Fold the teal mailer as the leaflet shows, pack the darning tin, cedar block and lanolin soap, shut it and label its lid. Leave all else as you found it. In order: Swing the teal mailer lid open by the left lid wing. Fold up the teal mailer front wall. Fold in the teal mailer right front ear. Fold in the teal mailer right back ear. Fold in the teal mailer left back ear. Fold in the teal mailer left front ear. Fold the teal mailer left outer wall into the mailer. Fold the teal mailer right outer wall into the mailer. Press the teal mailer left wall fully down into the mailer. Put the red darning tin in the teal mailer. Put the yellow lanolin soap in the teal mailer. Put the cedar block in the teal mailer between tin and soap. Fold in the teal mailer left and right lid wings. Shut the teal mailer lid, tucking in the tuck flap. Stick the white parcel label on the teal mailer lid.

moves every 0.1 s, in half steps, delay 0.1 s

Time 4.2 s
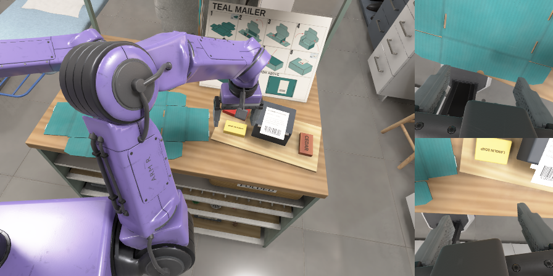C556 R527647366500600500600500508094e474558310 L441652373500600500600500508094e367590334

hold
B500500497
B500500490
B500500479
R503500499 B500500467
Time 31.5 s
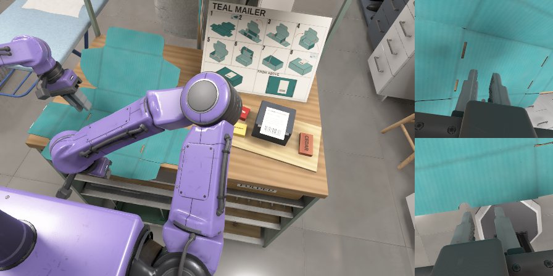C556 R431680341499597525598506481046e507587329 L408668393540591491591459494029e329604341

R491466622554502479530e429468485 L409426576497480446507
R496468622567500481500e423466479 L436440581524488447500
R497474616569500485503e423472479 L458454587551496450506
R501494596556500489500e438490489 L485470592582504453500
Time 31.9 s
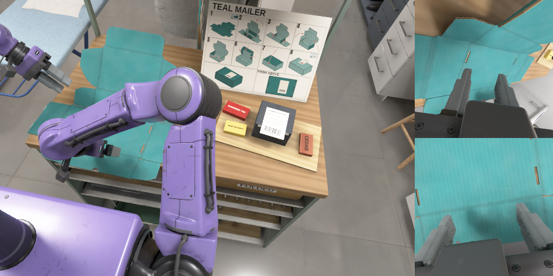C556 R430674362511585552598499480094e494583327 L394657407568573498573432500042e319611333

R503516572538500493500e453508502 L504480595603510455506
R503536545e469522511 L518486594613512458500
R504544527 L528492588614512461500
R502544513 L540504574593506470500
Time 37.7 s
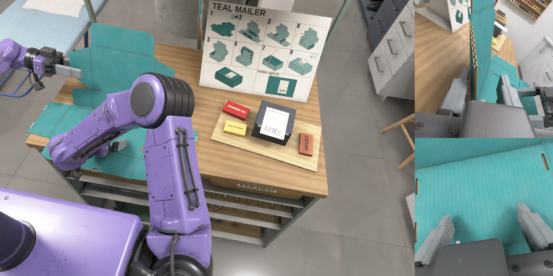C556 R430684372514573567598500480094e485588329 L409652418598517493500463407048e328631342

L411494523467464523496
L402488493468470530500
L412490473455470537486
L437496462429466544500e454458446
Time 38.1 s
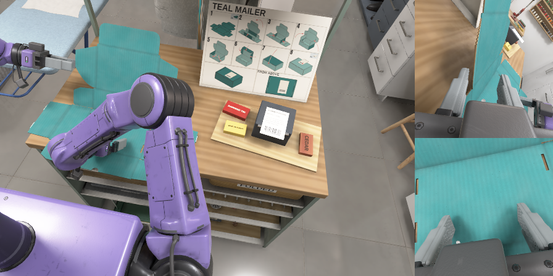C556 R430684372514573567598500480094e485588329 L396651421594532509526444422032e321625336

R502512501494500499500 L459504453408460548488
R503492499483498502500e533502506 L471508448393454552500
R504472493470498505486e561494505 L480510444388450553491
R505462473463498510500 L492516439396454555500
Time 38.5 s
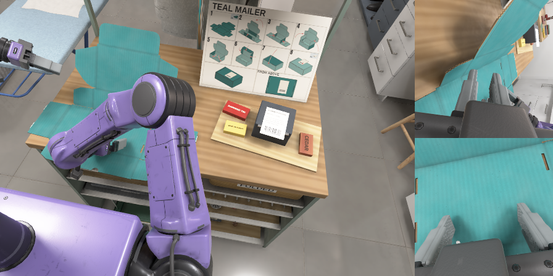C556 R430683372513577562598500480094e488588330 L390652413581558505556425465011e317618331

R506460446461498513460 L511522433412460555497
R507480411464498517473e565486494 L540540426440476557500
R508500384467498519473e557490494 L566558427468492555500
R507514368469498520500e553494494 L594576426493508555500
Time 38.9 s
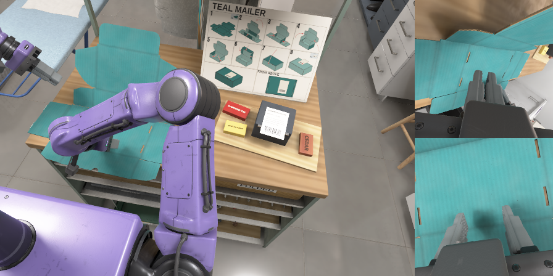C556 R431679361506588546598504481027e499586329 L394657403561579490579439503007e320613334

R507518359469498520474e548498496 L615588425512520554493
R508520357469498520500e545502497 L626594425524530553500e564476559
R508518362471498521500e539506498 L625590428527532551500e579474565
R506514396478500516500e530508500 L593566445521526536500
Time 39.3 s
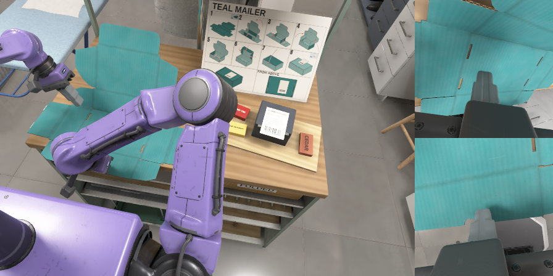C556 R432681343497594534598510481000e504585328 L409669393538592491592461492000e326610340

R503510438486500509500
L521516486
hold
hold
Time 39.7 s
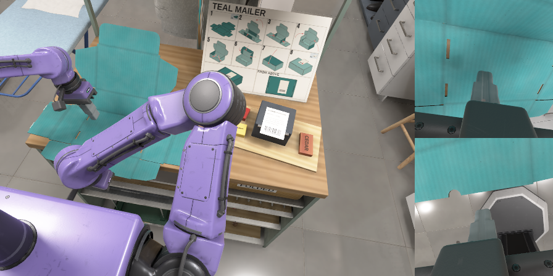C556 R433683333492596527597514480000e508586328 L418675388526597495595474481000e334607346

R501500498
hold
hold
R500520509508502498500 L500524500
